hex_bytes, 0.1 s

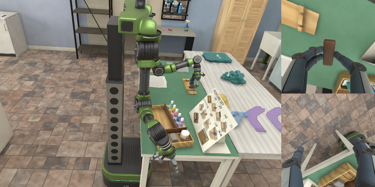R 193 930 690, 0 100 0, -89 0 46, 126, tips 0 -75 146, 12 74 147, -12 74 147. L 535 908 1523, -7 100 1, 26 3 -96, 23, tips 0 22 145, 12 -19 146, -12 -18 147. Base. Camera 1866, 4 56 83, 100 -7 0

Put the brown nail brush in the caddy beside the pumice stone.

80080080080080080000080080080080080080080080080079A8F97D37EF7FB8BFEF4800800800800800800800800800800800800
